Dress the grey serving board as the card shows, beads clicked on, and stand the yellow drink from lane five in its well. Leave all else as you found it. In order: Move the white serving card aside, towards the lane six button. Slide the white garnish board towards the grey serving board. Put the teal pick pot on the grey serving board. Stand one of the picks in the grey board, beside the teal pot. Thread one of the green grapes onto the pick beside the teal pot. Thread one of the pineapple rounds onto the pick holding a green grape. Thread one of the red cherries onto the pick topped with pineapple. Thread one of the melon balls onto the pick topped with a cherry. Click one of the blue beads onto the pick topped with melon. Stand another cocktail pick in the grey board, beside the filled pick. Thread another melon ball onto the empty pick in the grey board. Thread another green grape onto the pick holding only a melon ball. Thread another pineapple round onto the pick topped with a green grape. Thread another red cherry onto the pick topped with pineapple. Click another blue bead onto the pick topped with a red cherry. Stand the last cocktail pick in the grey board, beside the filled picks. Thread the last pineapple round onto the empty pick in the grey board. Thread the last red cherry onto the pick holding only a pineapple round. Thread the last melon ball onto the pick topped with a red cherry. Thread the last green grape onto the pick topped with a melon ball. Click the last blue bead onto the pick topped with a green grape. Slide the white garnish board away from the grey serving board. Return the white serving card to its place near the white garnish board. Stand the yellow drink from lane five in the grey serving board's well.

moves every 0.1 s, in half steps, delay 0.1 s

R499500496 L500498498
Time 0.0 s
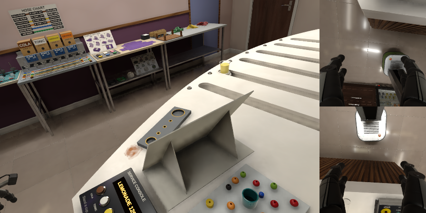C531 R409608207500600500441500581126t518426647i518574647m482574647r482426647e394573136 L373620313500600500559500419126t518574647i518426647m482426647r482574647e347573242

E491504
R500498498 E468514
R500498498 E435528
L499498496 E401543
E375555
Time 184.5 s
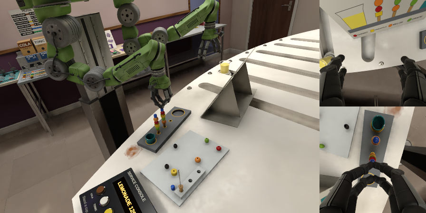C531 R488610435501600499409501541000t519495647i518506646m482506647r482494647e415572444 L564586524500600500422500438126t518574647i518426647m482426647r482574647e492551526

R496522499501500501500r500509496e496504499
R496526499e494506500
hold
hold
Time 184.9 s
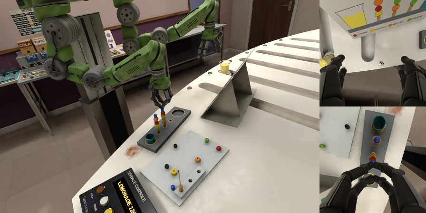C531 R489610435501600499409501541000t519495646i518507646m482506647r482494647e415571444 L564586524500600500422500438126t518574647i518426647m482426647r482574647e492551526

R493514499
R493502499
R493492499504500501500
R496484499
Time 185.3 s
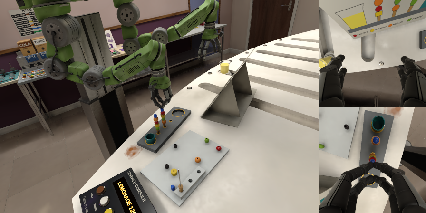C531 R488610435500600499409500541000t519495646i518507646m482506647r482494647e415570444 L564586524500600500422500438126t518574647i518426647m482426647r482574647e492551526

R497484500t500507498r500510496
Rt500508497i500488495m500489495r500511495
Rt500509496i500487494m500487494r500513494
Rt500509496i500486494m500486494r500514494
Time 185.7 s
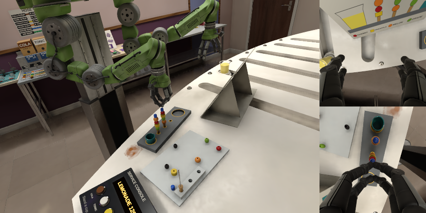C531 R488608435500600500409500541000t519495647i518507646m482506647r482494647e415569444 L564586524500600500422500438126t518574647i518426647m482426647r482574647e492551526

Rt500510495i500484493m500485493r500515493
Rt500511495i500483492m500484492r500516492
R499500499t500509496i500486494m500487494r500513494
R499500499t500503499i500495498m500495498r500505498
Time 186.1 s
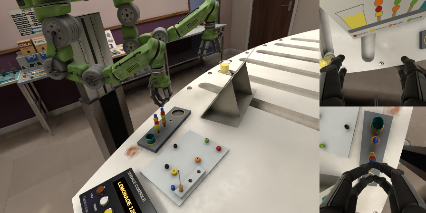C531 R488608435500600500409500541000t519496647i518506647m482506647r482495647e415569444 L564586524500600500422500438126t518574647i518426647m482426647r482574647e492551526

Rr500504498
Rt500502498i500496498m500496498
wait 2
R497500497500508500500t500501499i500497498m500497498r500503498
R497502497500514500500t500494500i500505500m500505499r500495499
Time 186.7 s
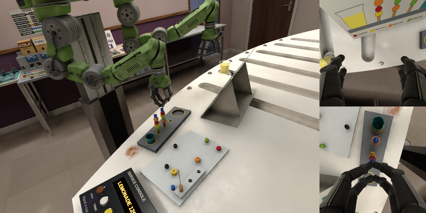C531 R489608435500600500409500541000t519494646i518507647m482506647r482494647e416569444 L564586524500600500422500438126t518574647i518426647m482426647r482574647e492551526

R497502497500512500500t500487500i500513500m500513500r500487500
R497502500t500485500i500515500m500515500r500485500
R497502500t500490500i500511500
R497504500m500505500r500494500
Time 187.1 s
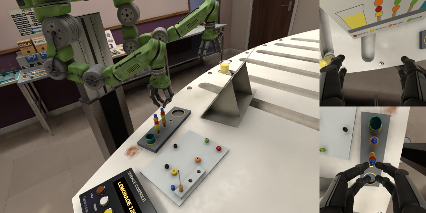C531 R489609435500600500412500547022t519481646i518518646m482518646r482482646e416569444 L564586524500600500422500438126t518574647i518426647m482426647r482574647e492551526

R496504499r500498500
R496504499i500500501
R497508500t500501500i500499500r500501500
R497510500i500499500
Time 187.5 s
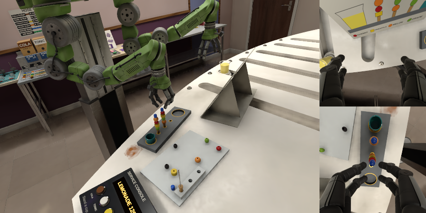C531 R489610435500600500412500547027t519479646i518521647m482521646r482479646e416570444 L564586524500600500422500438126t518574647i518426647m482426647r482574647e492551526

R497512500i500499500m500499500
R497512500
hold
hold
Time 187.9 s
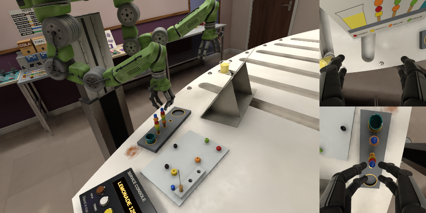C531 R489612435500600500412499547025t519480646i518521647m482520646r482480646e415572444 L564586524500600500422500438126t518574647i518426647m482426647r482574647e492551526

hold
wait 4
Rt500504500i500495500m500495500r500504500
R496500502
Rt500504500i500495500r500504500
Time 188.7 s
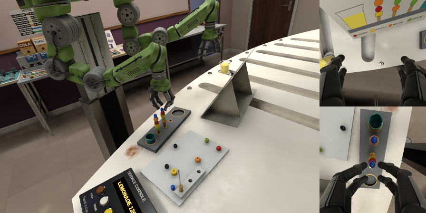C531 R489612435500600500412500547019t519483646i518517647m482517646r482482646e415572444 L564586524500600500422500438126t518574647i518426647m482426647r482574647e492551526

Rt500504500i500495500m500496500r500504500
R496500499t500499500i500499500m500499500r500501500
Rt500503499i500494498m500494498r500506498
R499498499t500508497i500487495m500488495r500512496
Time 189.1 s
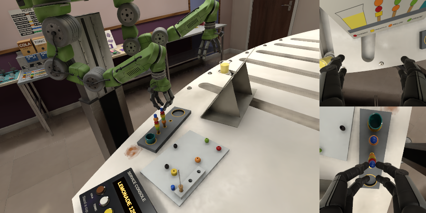C531 R488613435500600500412500547014t519484646i518514647m482514646r482485646e415572444 L564586524500600500422500438126t518574647i518426647m482426647r482574647e492551526

R499494499t500512495i500483492m500484493r500516493
R497490500t500511496i500485493r500512495
R496490499i500485494m500492497
hold
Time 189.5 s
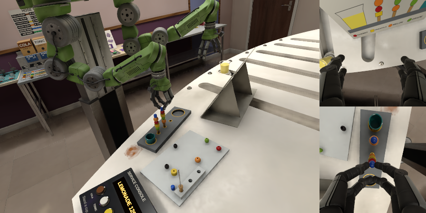C531 R488611435500600500412500547009t519486646i518511646m482505643r482493643e415571444 L564586524500600500422500438126t518574647i518426647m482426647r482574647e492551526

hold
hold
R497502500
R499506501t500509497i500487495m500494498r500506498
R499506501i500488495m500495498r500505498
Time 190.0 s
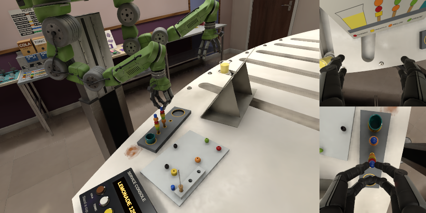C531 R488612435500600500412500547009t519486646i518511646m482505643r482493643e415571444 L564586524500600500422500438126t518574647i518426647m482426647r482574647e492551526

R497506500t500508497
Rt500507497i500489495m500497498r500504498
Rt500506497i500491496m500498499r500502499
Rt500506498i500492497m500499500
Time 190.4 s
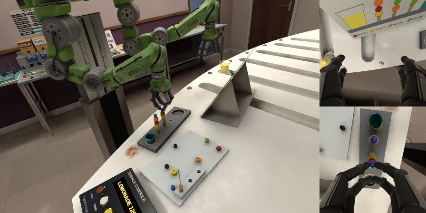C531 R488613435500600500412500547011t519486646i518512646m482506644r482492644e415572444 L564586524500600500422500438126t518574647i518426647m482426647r482574647e492551526

Rt500506498r500501500
Rt500505498i500493497m500498499r500502499
Rt500502499i500498499m500499499r500501499
R497498500t500499500i500501500m500500499r500500499
R497496500i500501500m500501500r500499500
R497494500t500498500i500501500m500502500r500498500
R496488499t500497500i500502500m500503501r500497501
R497480497499500499500t500494500i500506500m500508501r500493501
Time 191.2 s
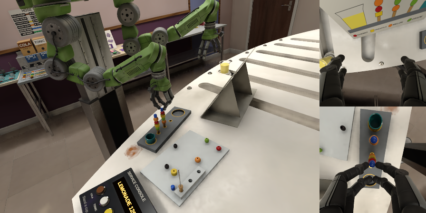C531 R489612435500600500412500547014t519484646i518514646m482507643r482491644e415572444 L564586524500600500422500438126t518574647i518426647m482426647r482574647e492551526

R499470483497498500500t500496500i500507500m500510502r500491502
R501462463494496500500m500510502r500492502
R504470433489496503500m500507502r500494502
R508486406485494505500r500496501
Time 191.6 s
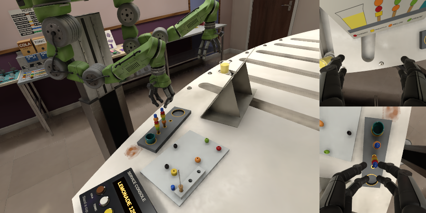C531 R489606430500600497411501546025t519480646i518520646m482517646r482482646e416568444 L564586524500600500422500438126t518574647i518426647m482426647r482574647e492551526

R510496392482492508500e536496476
R510498392482492508500m500502500e536500476
R510498392480492506500t500499500e533496473
R508496391480490506500m500501500e530490473
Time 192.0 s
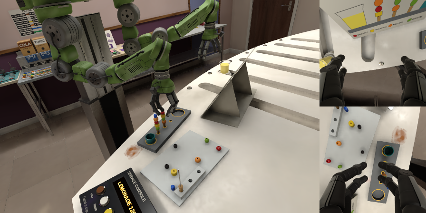C531 R492605405494599484409501540026t519479646i518521646m482521646r482479646e425565438 L564586524500600500422500438126t518574647i518426647m482426647r482574647e492551526

R508496391480490506500e530492470
R508496394480492504500e531494469
R510496392480492504500
R511496391479492505500
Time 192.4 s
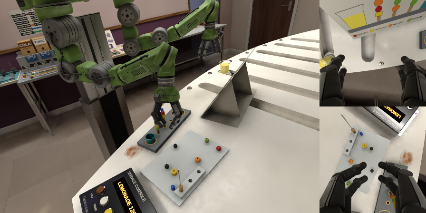C531 R494604382491595472406501535026t519479646i518521646m482521646r482479646e431563431 L564586524500600500422500438126t518574647i518426647m482426647r482574647e492551526

R511498391479490505500
R510498392479490505500
R510496392480490504500
R508496394480492504500
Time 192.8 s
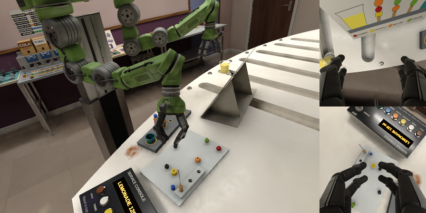C531 R496604362489591460404501529026t519479646i518521646m482521646r482479646e436562425 L564586524500600500422500438126t518574647i518426647m482426647r482574647e492551526

R509498399482492505500
R508502409482492505500
R506510432485492502500
R503518459
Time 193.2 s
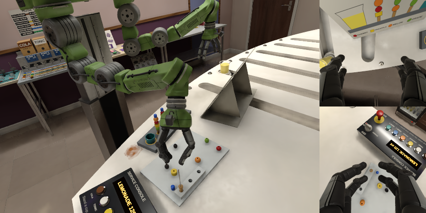C531 R498604342487585450403499524026t519479646i518521646m482521646r482479646e442560417 L564586524500600500422500438126t518574647i518426647m482426647r482574647e492551526

R502512483
R498504496
hold
hold
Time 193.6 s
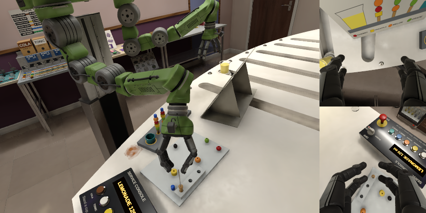C531 R498606338488584447403500523026t519479646i518521646m482521646r482479646e442562415 L564586524500600500422500438126t518574647i518426647m482426647r482574647e492551526

hold
hold
hold
R499500501
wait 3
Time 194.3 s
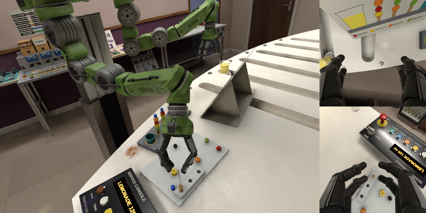C531 R499606339488584447403501523026t519479646i518521646m482521646r482479646e442562415 L564586524500600500422500438126t518574647i518426647m482426647r482574647e492551526

R497520500
R497546500
R496572502
R496584499
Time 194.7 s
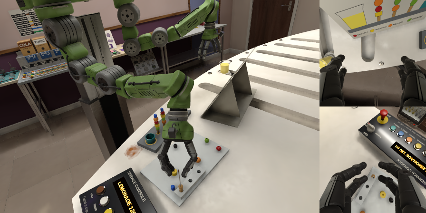C531 R499613338488584447403500523026t519479646i518521646m482521646r482479646e442563415 L564586524500600500422500438126t518574647i518426647m482426647r482574647e492551526

R496588502500500500500
R497576500
R496558502
R497538500
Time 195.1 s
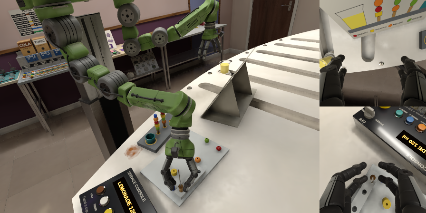C531 R498631338487584447403500523026t519479646i518521646m482521646r482479646e443569415 L564586524500600500422500438126t518574647i518426647m482426647r482574647e492551526

R496520502
hold
hold
hold
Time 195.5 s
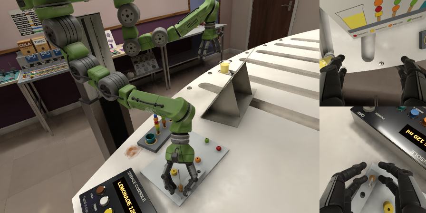C531 R498634339488584447403500523026t519479646i518521646m482521646r482479646e443570415 L564586524500600500422500438126t518574647i518426647m482426647r482574647e492551526

hold
hold
hold
R497496500
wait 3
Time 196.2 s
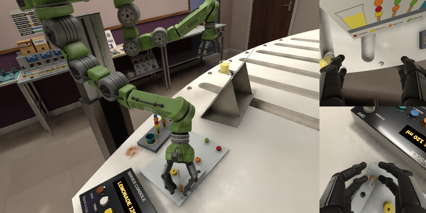C531 R498633338488584447403500523026t519479646i518521646m482521646r482479646e443570415 L564586524500600500422500438126t518574647i518426647m482426647r482574647e492551526

R499502501t500505500i500495500m500496500r500505500
Rt500510500
R499502501t500504500m500495500
Rt500504500i500495500m500495500r500505500
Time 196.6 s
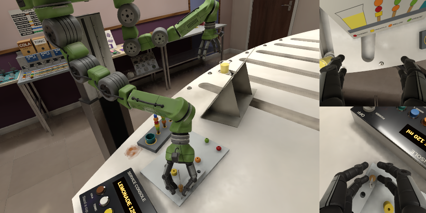C531 R498634339488584447403500523015t519486646i518517646m482517646r482484646e443570415 L564586524500600500422500438126t518574647i518426647m482426647r482574647e492551526

Rt500503500i500495500m500496500r500505500
Rt500503500m500495500
Rt500506498i500492497m500491497r500508497
R497494500t500512495i500483492m500482492r500517492
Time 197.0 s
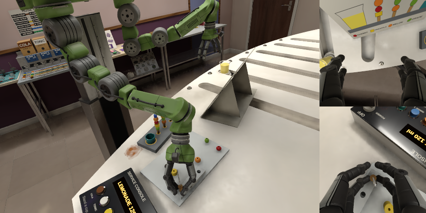C531 R499634339488584447403500523007t519489646i518511646m482513646r482488646e443570415 L564586524500600500422500438126t518574647i518426647m482426647r482574647e492551526

R497476500t500513494i500481491m500480490r500520490
R499454504t500507497i500489495m500484493r500516493
R501440523500502500500t500495502i500506503m500500501r500500501
R505440548
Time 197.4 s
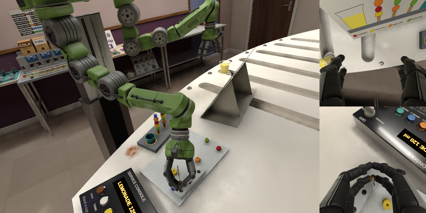C531 R499626340488584447403500523000t519493645i518505644m482512646r482489646e442569416 L564586524500600500422500438126t518574647i518426647m482426647r482574647e492551526

R507460578499504501500t500495502i500507503m500500501r500500501
R511484600499508501500t500498501i500503501
R513498613501508501500
R515500614501508501500m500498500
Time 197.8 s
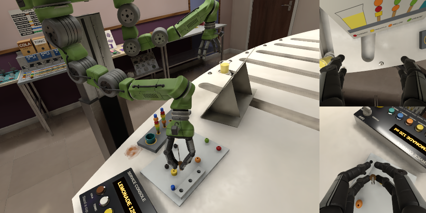C531 R501621359486584447404501527007t519488647i518511646m482513647r482487647e440570426 L564586524500600500422500438126t518574647i518426647m482426647r482574647e492551526

R515500614501508501500r500502500
R513502613501508501500
R513500613500508500500m500498499
R513500613500508500500r500503499
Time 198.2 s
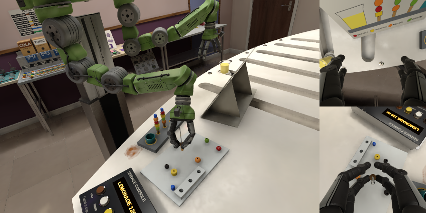C531 R504621379484584448405500531007t519488647i518511646m482513648r482487648e440571433 L564586524500600500422500438126t518574647i518426647m482426647r482574647e492551526

R515500614501508501500m500497499
R515500614501508501500m500497499r500503498
R513500613501508501500
R512500611501508501500r500503498
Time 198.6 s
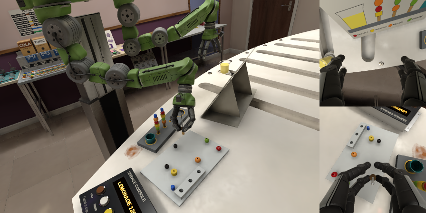C531 R508621405480584449407500536007t519488647i518511646m482512647r482488647e443569443 L564586524500600500422500438126t518574647i518426647m482426647r482574647e492551526

R507500610503508500500m500497498
R499504608501506499500
R478512594500504500500
R455520578m500497499
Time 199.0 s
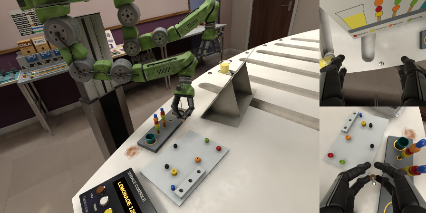C531 R509622425479584449408501540007t519488647i518511646m482512647r482488646e445568450 L564586524500600500422500438126t518574647i518426647m482426647r482574647e492551526

R437526559503502500500m500496499
R433526547r500504499
R442522533
R457516523
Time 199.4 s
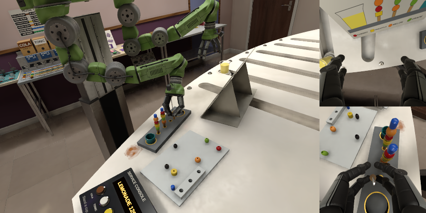C531 R497627437479584450409501541007t519488647i518511646m482512647r482488647e436572454 L564586524500600500422500438126t518574647i518426647m482426647r482574647e492551526

R475510512e487498502
R490504505
hold
hold
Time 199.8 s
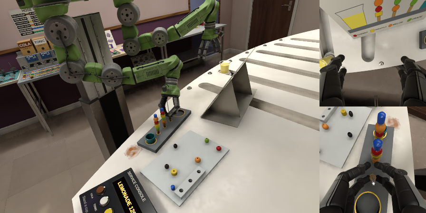C531 R493629440478584450409500541007t519488647i518511646m482512647r482488647e431572454 L564586524500600500422500438126t518574647i518426647m482426647r482574647e492551526

Rm500495499
hold
Rm500495498
R496498499r500505499
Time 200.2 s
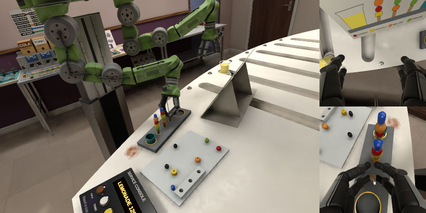C531 R493629439478584450409500541007t519488647i518511646m482512647r482488647e431572454 L564586524500600500422500438126t518574647i518426647m482426647r482574647e492551526

hold
Rr500505498
hold
Rr500505498
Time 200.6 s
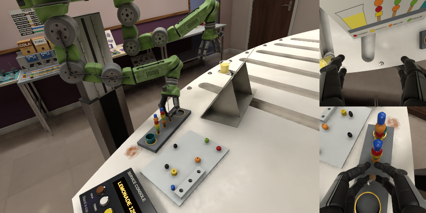C531 R493629439478584450409500541007t519488647i518511646m482512647r482488647e431572454 L564586524500600500422500438126t518574647i518426647m482426647r482574647e492551526

Rr500505498
R497500500
R500506500
R500512500
R500516500
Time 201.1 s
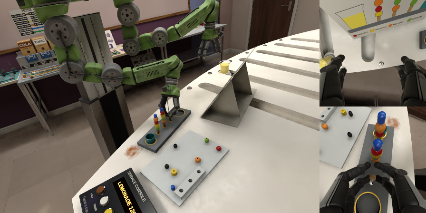C531 R493629439478584450409500541007t519488647i518511646m482512647r482488647e431572454 L564586524500600500422500438126t518574647i518426647m482426647r482574647e492551526

R499514501500500500500
R497516500r500506498
R496518499m500495498
R496512499
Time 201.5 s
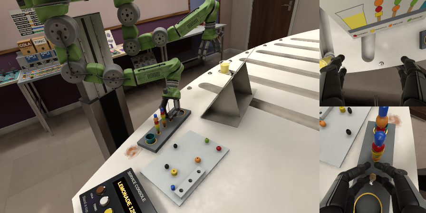C531 R493633439478584450409500541007t519488647i518511646m482512647r482488647e432575454 L564586524500600500422500438126t518574647i518426647m482426647r482574647e492551526

R497504500
hold
hold
R497498500
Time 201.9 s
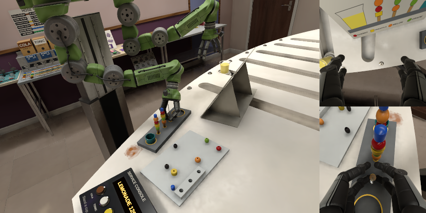C531 R493634439478584450409500541007t519488647i518511646m482512647r482488647e432575454 L564586524500600500422500438126t518574647i518426647m482426647r482574647e492551526

Rr500506497
hold
R499498501
Rm500494498
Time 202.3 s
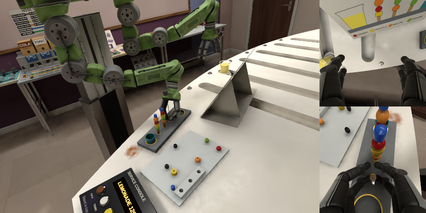C531 R493634440478584450409500541007t519488647i518511646m482512647r482489646e432575455 L564586524500600500422500438126t518574647i518426647m482426647r482574647e492551526

hold
hold
Rt500494500i500506500m500501498r500499498
R496498499t500488500i500512500m500508498r500491499
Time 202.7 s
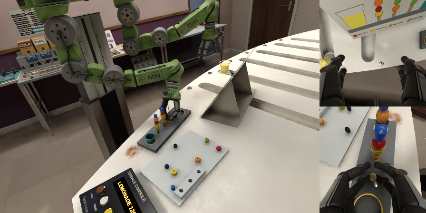C531 R494634440478584450409500541007t519488647i518511646m482512647r482489646e432575455 L564586524500600500422500438126t518574647i518426647m482426647r482574647e492551526

R496496499m500510498r500489499
R497494500m500510500r500489500
R497492500m500506501r500494501
R497484500m500503502r500497502
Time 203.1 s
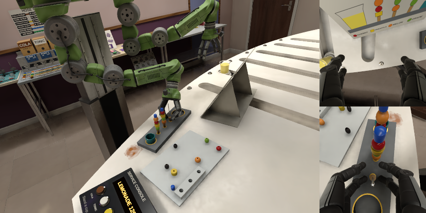C531 R493633440478584450409500541030t519477647i518523646m482522645r482477645e432575455 L564586524500600500422500438126t518574647i518426647m482426647r482574647e492551526

R497460500
R499434499
R497410500
R498398496
